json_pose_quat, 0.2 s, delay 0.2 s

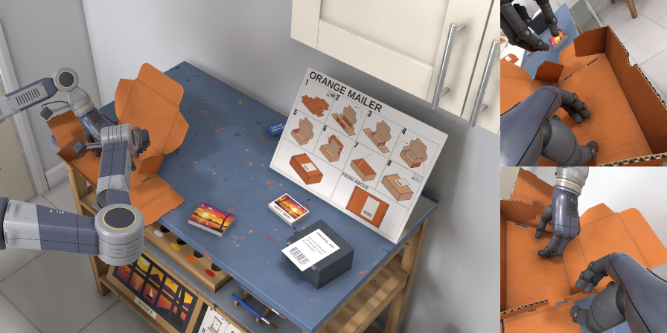R 572 -111 886, 17 3 -99, 69 71 14, 26, tips 15 27 124, 24 67 125, 6 67 125, -10 40 66, -21 39 59. L 588 48 797, 0 -1 -100, -8 100 -1, 35, tips 16 -23 124, 24 -73 125, 6 -73 125, -10 -40 65, -21 -39 59. Base. Camera -202 -1172 2039, 56 48 -68, 65 -76 0
{"right": {"position": [0.572, -0.111, 0.886], "rotation": [0.072, 0.377, 0.922, 0.046], "gripper": 0.026, "thumb": [0.015, 0.027, 0.124], "index": [0.024, 0.067, 0.125], "middle": [0.006, 0.067, 0.125], "ring": [-0.010, 0.040, 0.066], "little": [-0.021, 0.039, 0.059]}, "left": {"position": [0.588, 0.048, 0.797], "rotation": [0.001, -0.042, 0.999, -0.003], "gripper": 0.035, "thumb": [0.016, -0.023, 0.124], "index": [0.024, -0.073, 0.125], "middle": [0.006, -0.073, 0.125], "ring": [-0.010, -0.040, 0.065], "little": [-0.021, -0.039, 0.059]}, "base": [0.000, 0.000, 0.000]}

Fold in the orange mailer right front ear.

{"right": {"position": [0.581, -0.110, 0.882], "rotation": [0.071, 0.230, 0.970, 0.020], "thumb": [0.015, 0.026, 0.124], "index": [0.023, 0.068, 0.125], "middle": [0.006, 0.067, 0.124], "ring": [-0.010, 0.041, 0.067]}, "left": {"position": [0.587, 0.051, 0.787], "rotation": [-0.001, -0.042, 0.999, 0.006], "gripper": 0.038, "thumb": [0.016, -0.020, 0.124]}}
